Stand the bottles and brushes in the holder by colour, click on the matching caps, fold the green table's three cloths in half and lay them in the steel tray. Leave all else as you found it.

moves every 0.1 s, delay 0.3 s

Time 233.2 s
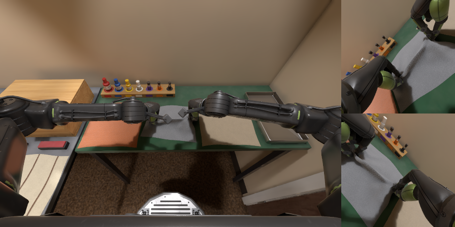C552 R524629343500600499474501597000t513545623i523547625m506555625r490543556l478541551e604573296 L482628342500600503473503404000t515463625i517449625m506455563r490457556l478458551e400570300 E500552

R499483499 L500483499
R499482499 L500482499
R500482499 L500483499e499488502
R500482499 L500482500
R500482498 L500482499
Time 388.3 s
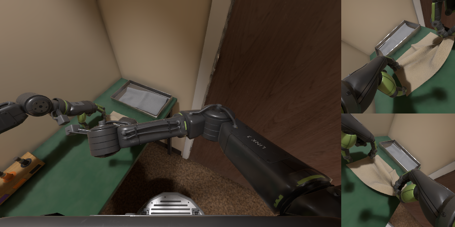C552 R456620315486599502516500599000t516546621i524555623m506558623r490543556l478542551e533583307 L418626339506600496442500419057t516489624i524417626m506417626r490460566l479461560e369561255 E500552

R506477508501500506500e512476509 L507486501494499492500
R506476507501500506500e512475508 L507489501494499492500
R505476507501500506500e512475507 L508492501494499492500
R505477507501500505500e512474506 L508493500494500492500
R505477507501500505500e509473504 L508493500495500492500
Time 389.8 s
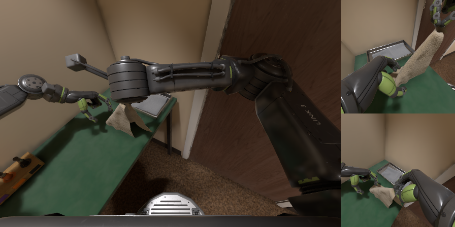C552 R462583328457590506515500599000t516546621i524555623m506558623r490543556l478542551e553551316 L429614340543585469443499418057t516489624i524418626m506418626r490460566l479461560e372564264 E500552

R502486501501500503500e505494500
R501490501500500502500e502497500
R501495500500500501500e501498500
hold
R502499499
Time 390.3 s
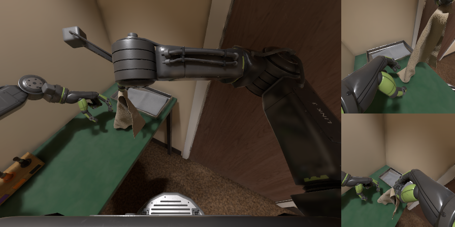C552 R462573330451587508515500599000t516546621i524555623m506558623r490543556l478542551e556548316 L429614340543585469443499418057t516489624i524418626m506418626r490460566l479461560e372564264 E500552

hold
hold
hold
hold
R501498498
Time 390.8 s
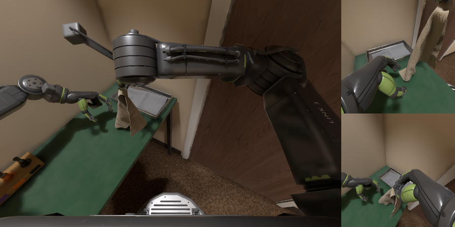C552 R462573331450586508515500599000t516546621i524555624m506558623r490543556l478542551e556547316 L429614340543585469443499418057t516489624i524418626m506418626r490460566l479461560e372564264 E500552

hold
hold
hold
hold
hold
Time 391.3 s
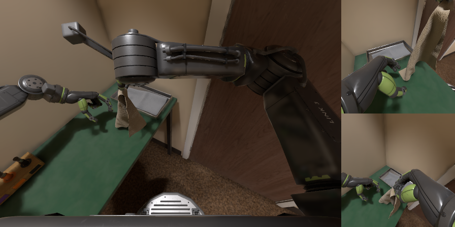C552 R462572331450587508515500599000t516546621i524555623m506558623r490543556l478542551e556547316 L429614340543585469443499418057t516489624i524418626m506418626r490460566l479461560e372564264 E500552

hold
hold
hold
R501498500500501498500
R501496502499502496500
R500494504499502495500
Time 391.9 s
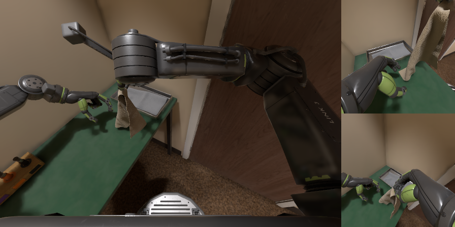C552 R462572331450587508515500599000t516546621i524555623m506558623r490543556l478542551e556547316 L429614340543585469443499418057t516489624i524418626m506418626r490460566l479461560e372564264 E500552

R499493506499503493500
R499492506498504493500e484483497
R499492505498504493500e485480496
R499492506499504493500e487482496
R499493506499503493500e485482495
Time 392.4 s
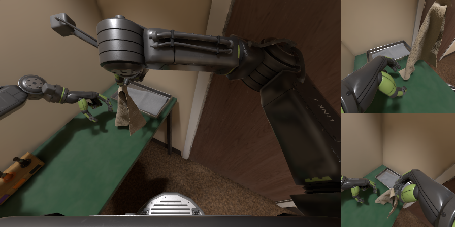C552 R462570333459591508520500598000t516546621i524555624m506558623r490543556l478542551e552543316 L429614340543585469443499418057t516489624i524418626m506418626r490460566l479461560e372564264 E500552

R500494505499503492500e485482494
R500494504498504492500e484482493
R499494504498504493500e484484493
R499494504498504493500e484487493
R499495504498504493500e483487492
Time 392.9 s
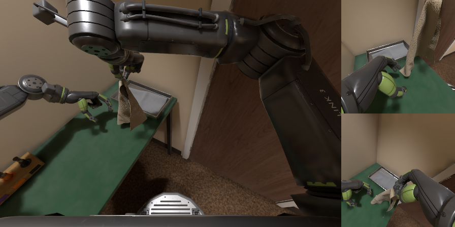C552 R462567337474596507526500596000t516546621i524555623m506558623r490543556l478542551e545533313 L429614339543585469443499418057t516489624i524418626m506418626r490460566l479461560e372564264 E500552

R499495504498503493500e483486491
R500495503498503494500e484489492
R500495502499503495500e486492493
R500496502499502496500e488492493
R500497501499501498500e491493494
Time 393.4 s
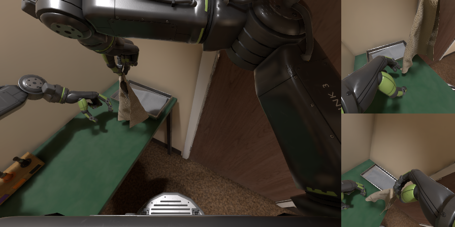C552 R461565340488599504533500594000t516546621i524555623m506558623r490543556l478542551e537525309 L429614340543585469443499418057t516489624i524418626m506418626r490460566l479461560e372564264 E500552

R501498500500501499500
hold
hold
hold
hold
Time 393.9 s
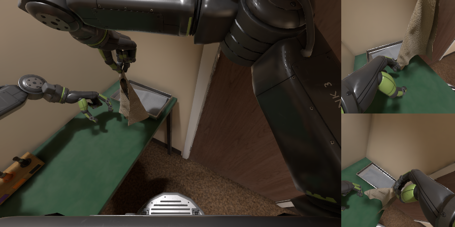C552 R461564341493600503536500593000t516546621i524555623m506558623r490543556l478542551e532521306 L429614340543585469443499418057t516489624i524418626m506418626r490460566l479461560e372564264 E500552

hold
hold
hold
hold
hold
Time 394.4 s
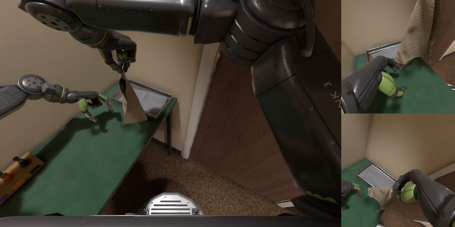C552 R461564341493600503536500593000t516546621i524555623m506558623r490543556l478542551e532521306 L429614340543585469443499418057t516489624i524418626m506418626r490460566l479461560e372564264 E500552

hold
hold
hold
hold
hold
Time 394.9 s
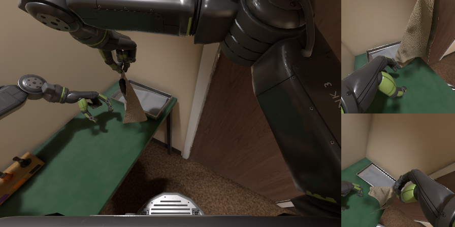C552 R461564341493600503536500593000t516546621i524555623m506558623r490543556l478542551e532521306 L429614340543585469443499418057t516489624i524418626m506418626r490460566l479461560e372564264 E500552

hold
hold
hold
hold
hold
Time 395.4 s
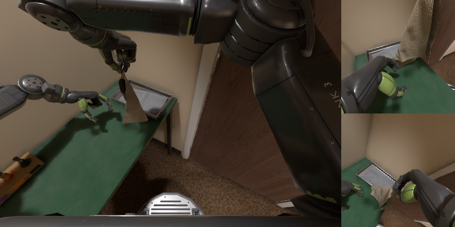C552 R461564341493600503536500593000t516546621i524555623m506558623r490543556l478542551e532521306 L429614340543585469443499418057t516489624i524418626m506418626r490460566l479461560e372564264 E500552

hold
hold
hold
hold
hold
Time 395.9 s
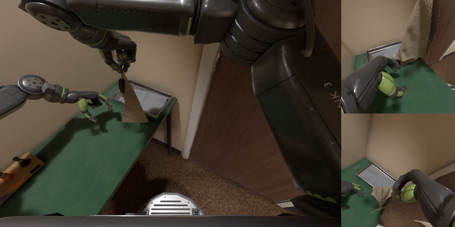C552 R461564341493600503536500593000t516546621i524555623m506558623r490543556l478542551e532521306 L429614340543585469443499418057t516489624i524418626m506418626r490460566l479461560e372564264 E500552

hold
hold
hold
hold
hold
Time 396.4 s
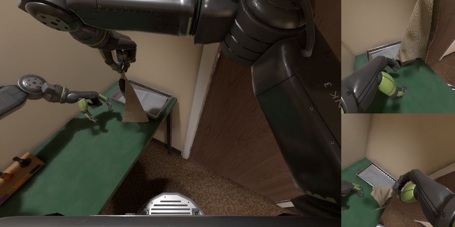C552 R461564341493600503536500593000t516546621i524555623m506558623r490543556l478542551e532521306 L429614340543585469443499418057t516489624i524418626m506418626r490460566l479461560e372564264 E500552

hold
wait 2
L501497497500497499500t499488501i500511500m500512500
L502496495500494498500
L503495493500491496500t500499500i500501499m500501499
L503495491499489495500t501494499i499503499m500503499r500500499l500500499
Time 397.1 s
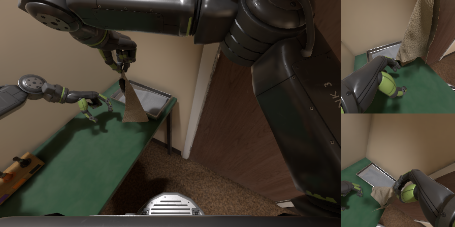C552 R461564341493600503536500593000t516546621i524555623m506558623r490543556l478542551e532521306 L429614339544585469444499417056t516489624i524418626m506418626r490460566l479461560e372564264 E500552

L503495490499489495500t500497500i500503500r500500501l500501500
L503495490500489496500t500494499i500505500r499500500l500500499
L503494491500488495500t500491498i500505499m500506499r500500498l500500498
L504494491499488495500t500500499i500501500m500499500r499500500l501500500
L504494490499488495500t500497500i500502500m500501500r501500500
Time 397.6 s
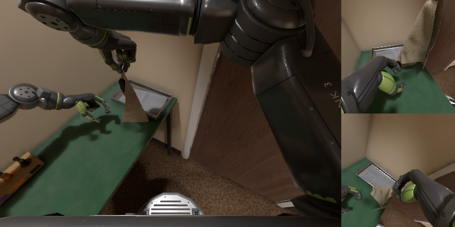C552 R461564341493600503536500593000t516546621i524555623m506558623r490543556l478542551e532521306 L431612336555580478460502408034t515477625i524428625m506429625r490460566l479461559e369561256 E500552

L504494490500488495500t500504501i500499501m500498501r500500502l500500502
L504495490500489495500r500500501l500500501
L504495491500489495500
L503495491499488496500
L504495491499488496500
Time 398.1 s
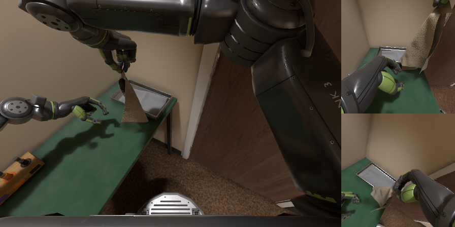C552 R461564341493600503536500593000t516546621i524555623m506558623r490543556l478542551e532521306 L432609332566574491483504402030t515475624i524430625m506430625r490460566l479461560e367556246 E500552

L506495492500488495500
L508497493500489495500
L509498495499491497500
L509498497499493497500
L508498498500494497500
